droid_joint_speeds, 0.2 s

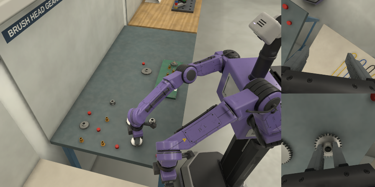R joints 99 -20 30 34 -8 -78 50, 611 44 24, 4 0 -100, -14 99 0, 25. L joints 155 2 -17 92 27 -75 6, 514 365 240, 0 0 -100, -7 100 0, 94. Torso joints 767. Base. Camera 618 713 1063, -4 -70 -71, -100 6 -1

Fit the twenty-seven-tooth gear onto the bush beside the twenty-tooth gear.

[0.33, 0.10, 0.06, 0.38, 0.04, 0.05, 0.04, 1.00, 0.02, -0.01, 0.00, 0.02, 0.00, 0.01, 0.00, 0.00, 0.000, 0.000, 0.000, 0.00]
